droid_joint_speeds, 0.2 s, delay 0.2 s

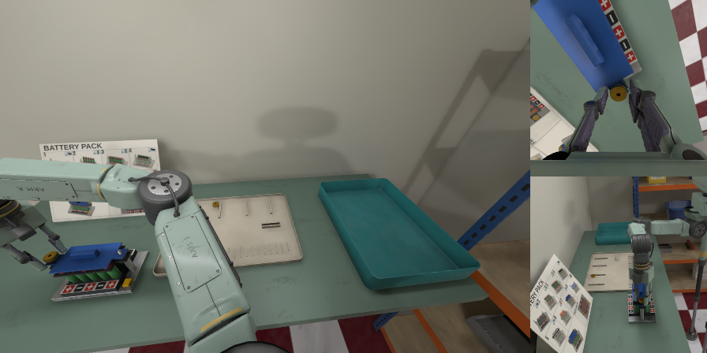R joints -20 101 -82 70 -82 100 -148, 570 510 129, 0 1 -100, -86 51 1, 34. Torso joints 614. Base. Camera 243 -11 560, 81 -10 -58, -12 -99 0

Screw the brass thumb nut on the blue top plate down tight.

[0.01, 0.06, -0.08, 0.01, 0.07, -0.06, 2.00, 1.00, 0.000, 0.000, 0.000, 0.00]
